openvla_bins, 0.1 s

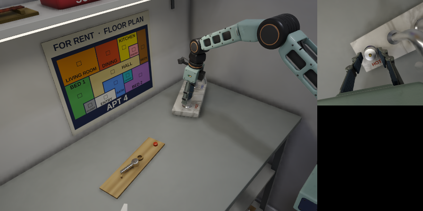R 142 -41 1226, -12 75 65, 49 -53 70, 53. Base. Camera 757, -6 -82 -57

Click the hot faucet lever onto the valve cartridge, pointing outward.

127 121 122 128 129 129 97 128 128 128
